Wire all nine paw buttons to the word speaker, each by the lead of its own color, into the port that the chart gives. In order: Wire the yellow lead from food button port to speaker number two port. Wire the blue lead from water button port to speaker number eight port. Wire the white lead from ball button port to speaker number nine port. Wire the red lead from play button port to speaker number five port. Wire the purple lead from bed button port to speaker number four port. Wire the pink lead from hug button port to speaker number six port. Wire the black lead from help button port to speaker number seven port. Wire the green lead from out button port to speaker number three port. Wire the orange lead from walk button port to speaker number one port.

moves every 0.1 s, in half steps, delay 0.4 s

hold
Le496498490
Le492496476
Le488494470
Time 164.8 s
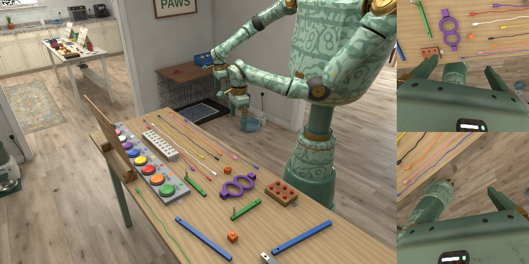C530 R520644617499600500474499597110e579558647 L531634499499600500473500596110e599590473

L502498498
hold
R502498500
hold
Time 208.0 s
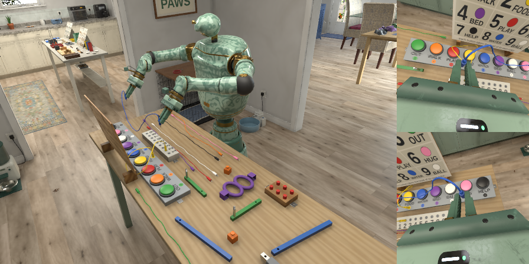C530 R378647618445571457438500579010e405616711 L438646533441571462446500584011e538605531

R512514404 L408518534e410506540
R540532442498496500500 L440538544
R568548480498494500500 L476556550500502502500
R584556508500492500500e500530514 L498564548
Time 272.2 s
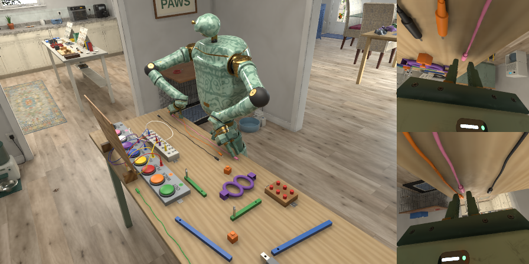C530 R439703668460570559418500443017e414624674 L534703532541570442582500557022e560622532

hold
R500498500500500500483 L502498500500498500478
hold
L500498500500500500500
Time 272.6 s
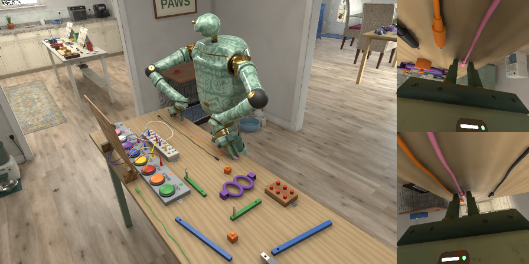C530 R439706668460570558418500443017e415627674 L534706532541571442582500557022e559623532

hold
hold
hold
R504470496498502500500 L496472506502498502500
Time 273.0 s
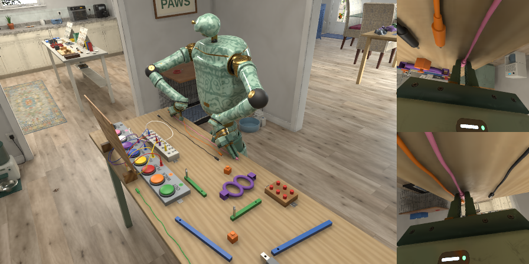C530 R439706668460571558418500443011e415627674 L534705532541571442582500558011e559623532

R506442490494504500500 L488442512502496506500
R502432486484510502500e484442512 L482432514504490514500
R498436484476518502500e478444532 L476436514504484524500
R496438482472520502500e480444536 L472438516506480528500
R496442484472520504500e482448538 L472442516508478530500
R496444484472520504500 L472444514508478530500
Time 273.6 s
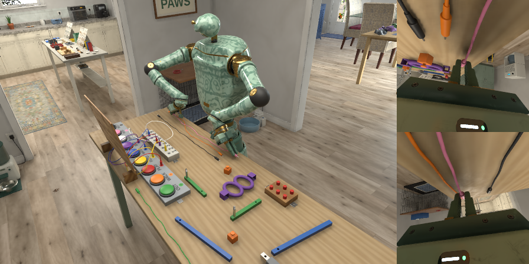C530 R440698667461573556417498445011e413618674 L532697534539573444580502559011e563618531

R494446482472520502500 L472442514506478530500
R494446482472520502500 L472442514506478530500
R494446482470520504500 L470444514508480528500
R494444482470518504500 L470442512508480528500
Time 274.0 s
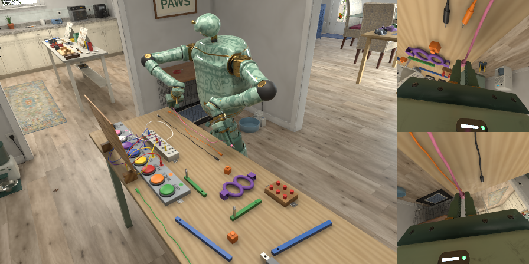C530 R439686663466582546410487458011e409609681 L527686537531582452571514570011e569613532

R494444482472518502500 L470442512506478530500
R492444482472520502500e498470546 L470444512506480530500
R488444480470520504500 L468446512506480528500
R482446478470520504500 L464450512506480528500
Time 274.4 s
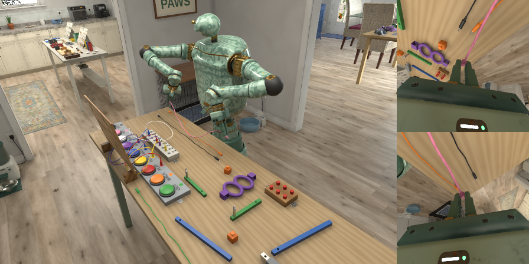C530 R438674659470590532406477476011e407598690 L521673540518590461554524581011e576608534

R478448478470520502500 L458452512506482528500
R472452478468522502500 L452454510506482528500
R466456476468522504500 L446458510508480528500
R456462474470520504500 L440464510508480528500
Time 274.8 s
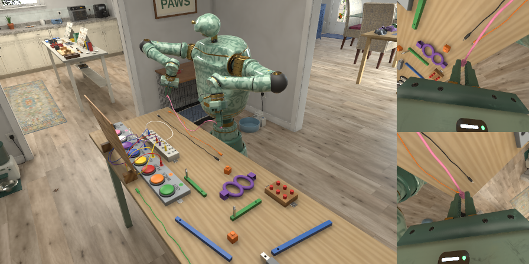C530 R436661655471595515404471496011e407591700 L514660542503595468535529589011e580605535

R448466472470520504500 L432468508506482528500
R434474470468520504500 L420474508504482528500
R422482468468518504500 L408482508506482528500e442480488
R414492470472518504500 L396492506506484526500
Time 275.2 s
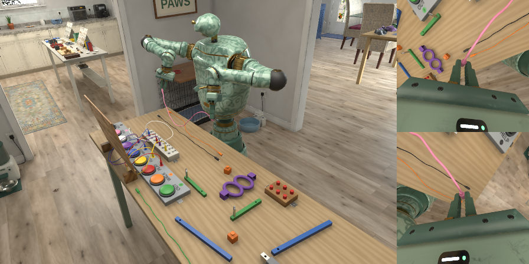C530 R430651650470595497406471518011e407587712 L504650545487595472515530594011e578603535

R412500470474516504500 L390498504504484526500
R416502472476514504500 L390504506504484526500
R420504476478514504500 L390504506504486524500
R422504476478514504500 L388504506504486524500
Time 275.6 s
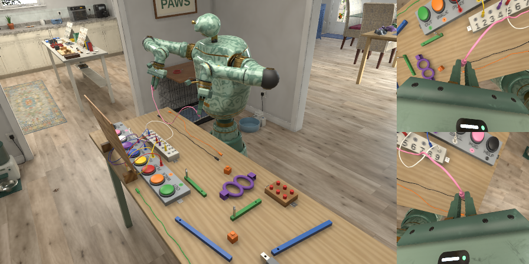C530 R413644643465591478412476541011e408594723 L483644547470592474493525597011e563598531

R424504474480512502500 L388504506504486524500
R422502474480512502500 L388504504504484526500
R424504476478512504500 L390504504504484526500
R424504476478512504500 L390504504504486524500
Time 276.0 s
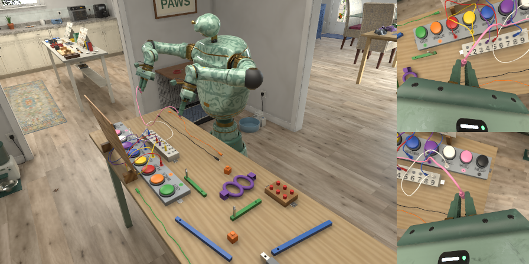C530 R397645638461586469417481553011e407599726 L462645548459587473480520596011e549598531

R422504474478514504500 L388504504504486524500
R422504462478514504500 L390506506504488522500
R426508448480512502500 L392508510502490518500e418518540
R444514430486508502500 L394514514500492514500e418514548
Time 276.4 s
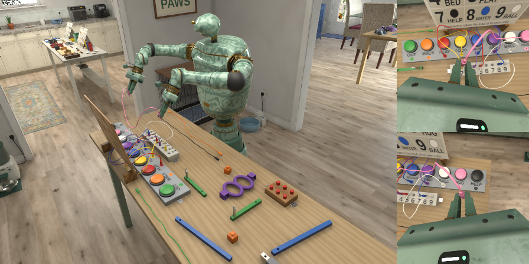C530 R379645632456580460423489563011e407604726 L437645550448580471466511593011e531601533

R468522418492504502500 L402520520500496508500
R498542426 L434534532500498504500
R520562446498498502500 L476546544498498502500
R530564478 L524554550498498502500
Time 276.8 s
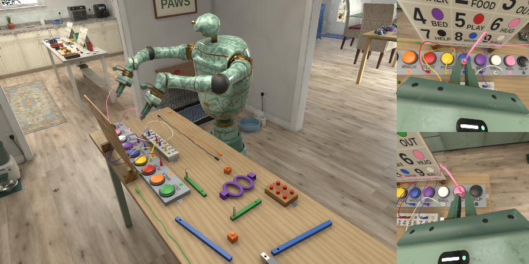C530 R360647623450573453430499572011e405610716 L410647552439573469455501589011e509606543

R532558506 L560558552498498500500
R532556516500498500500 L576560552500496500500
R532558518500496500500 L576562552e522528486
R532564520 L570562546500496498500
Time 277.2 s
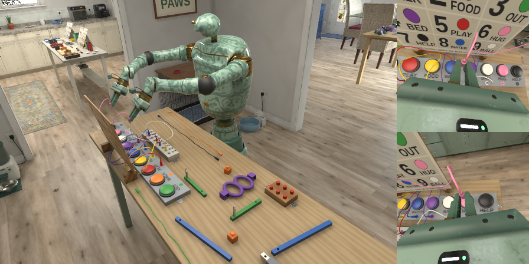C530 R359655610449571451431500572011e405614706 L398654558438571468453500588011e500610550

R532572520500498498500e506530516 L564564542
R524576516e508530510 L550568534498498498500
R518572510500498500500 L536568524
R512556508 L522554514
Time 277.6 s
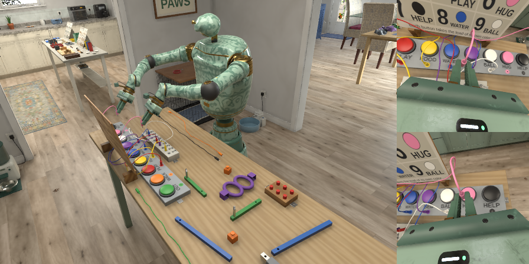C530 R366670613449570450430500571011e406623711 L414668571438570466451499587011e506618546

R508538506 L512536508
R504522502 L506520504
R502510500 L504512502
R502502500
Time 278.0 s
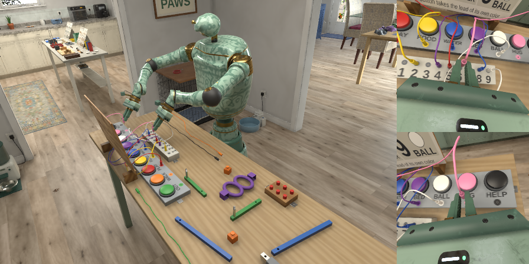C530 R371686615450571450429500570011e408630712 L424683577439571465450500587011e507627547

hold
hold
hold
hold
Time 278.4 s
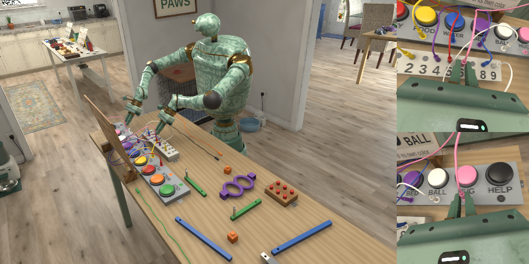C530 R371690616450571450429500570011e409631712 L425687578439571465450500587011e508629548

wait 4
R500502502 L496502498
R498506504 L488504494
R496508504 L484506492
R496508502 L486508494
R498510502 L494510496
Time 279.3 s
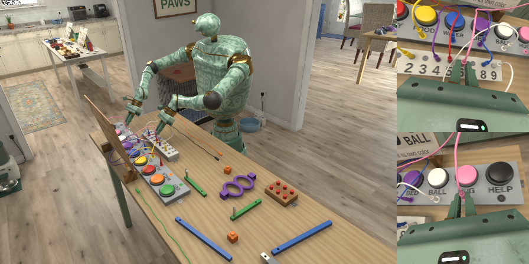C530 R371691616450571450429500570011e409632712 L424687578439571465450500587011e507629548

R500512502 L498512500e496500502
R502512500 L500512502
R502514500 L502512500
R502514500 L502516500
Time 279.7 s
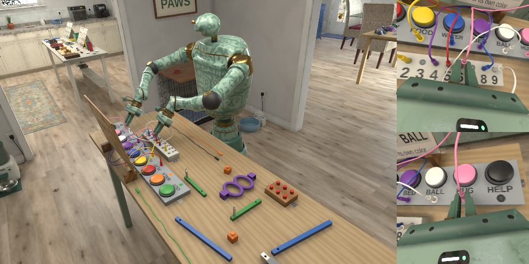C530 R370692616450571450429500570011e409632712 L421689576439571464450500587011e507629549

R500516500 L502518500
R500522500 L502522502
R500524500 L502522502
L500520502
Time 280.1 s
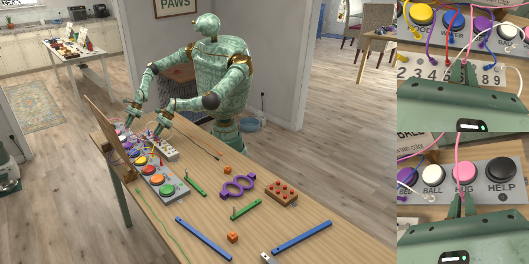C530 R370696616450571450429500570011e410634712 L421692576439571464450500587011e506631550

R500514500
hold
hold
R502506500 L502506502
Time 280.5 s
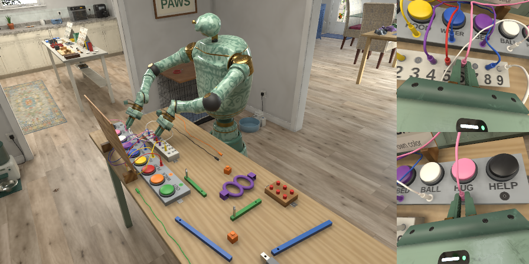C530 R370698616450570449429500570011e410636711 L421694576438569464450500587011e506632550

R502500502502500498514 L502500502504500496514
R502500502502500498510 L502498502502500498510
hold
L502498500
R502496500 L504498500
R508488508 L512488506
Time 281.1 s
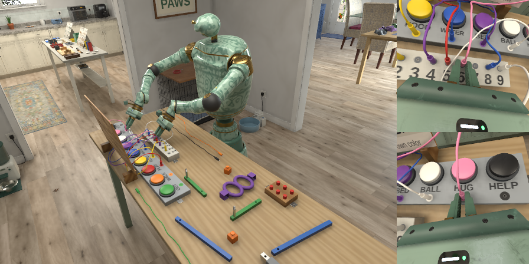C530 R370698617450570450429500571024e410636711 L421695576439571465450500586024e506633550

R518474518e494480524 L522472514
R526446528 L532446520e508472484
R532426534502498498500 L540426520500502496500e510456478
R536432538512492498500 L552432508498508486500
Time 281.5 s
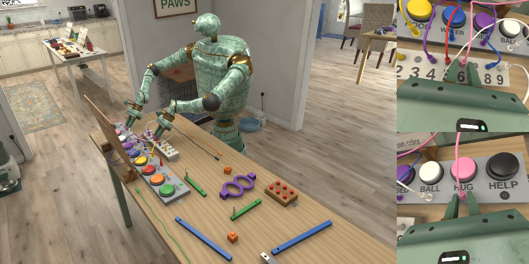C530 R371698617450571450429500570021e410635712 L422694576439571464450500587021e507632550

R536450538522486498503 L558452494496514478503
R532472534528482498500 L558476480494518472500
R528492532532480498500 L554494474494520470500
R526500532532480496500 L550502474494520468500
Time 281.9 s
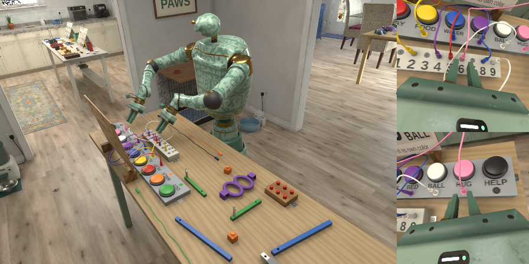C530 R376687622451571450429500570021e409629719 L428684580439571465451500587021e509627546

R526504530532480496500 L550506474494520468500
R524504530532480498500 L552506474494522468500
R524504530532480498503 L550506472494522470500
R524504530530480496500 L550506470494520470503
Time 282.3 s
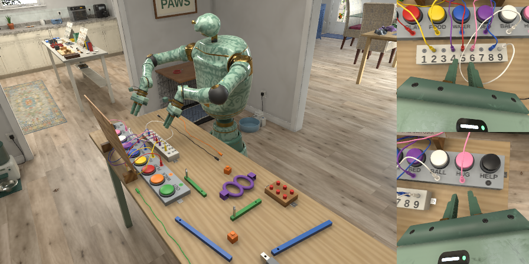C530 R383680630457580459420488559024e408621723 L441677577449580469463512592024e515618540

R524504530530480496500 L552506472494520468500
R524502530532480498500 L552504472494520468500
R524502530532480498500 L550504472494520470500
R524502530532482498500 L550504472494520470500
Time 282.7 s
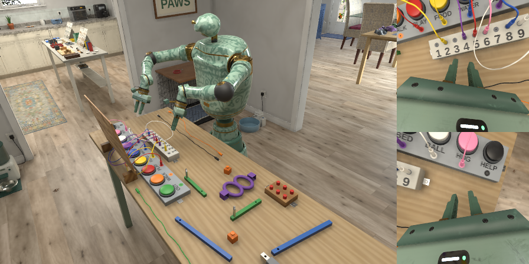C530 R389681637465590474412477541027e407617721 L453679570465590472485524596026e523613536

R522502530532482498503 L550502470494520470500
R524502530532480498500 L550502470494520470503
R522500530532480498500 L550504470494520470500
R522500530530480496500 L550502472494520470500
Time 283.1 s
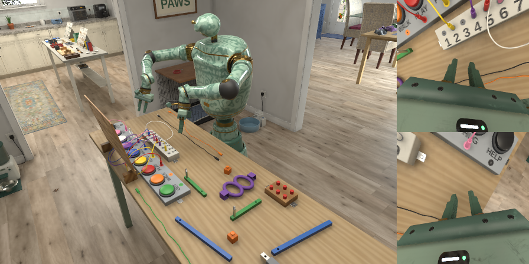C530 R393682643469594489407472523027e406614719 L462680564480594472504530595027e527610534

R522500532530480496500 L552502470492520468500
R522502532532480498500 L550504470492520470500
R522502530532482498500 L550504470494520470500
R522504530532482498500 L550506470494520470500
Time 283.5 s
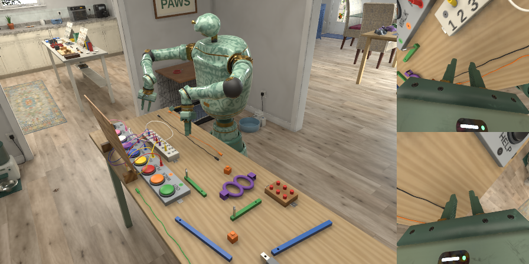C530 R398683649471595507405470503030e405612715 L473681557497595469526531592030e531608533

R522506530532480498503 L550508470494520470503
R520510530530480498500 L548512470494520470500
R520512530530482498500 L548514468492520470500
R522518530530482498500 L548520468492520470500
